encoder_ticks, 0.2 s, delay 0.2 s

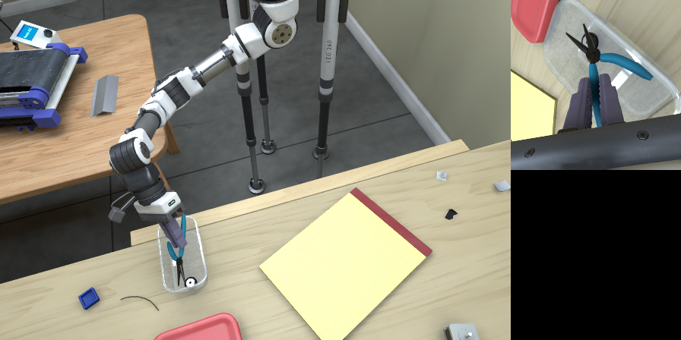R joints 58 70 -61 86 81 -82 -143, 873 -119 80, 44 41 -80, -17 -84 -52, 10. Torso joints 611. Camera 1159 186 828, -55 -19 -81, -20 98 -9
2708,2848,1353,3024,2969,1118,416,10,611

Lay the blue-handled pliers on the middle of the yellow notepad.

2687,2907,1384,3020,3005,1085,454,0,611
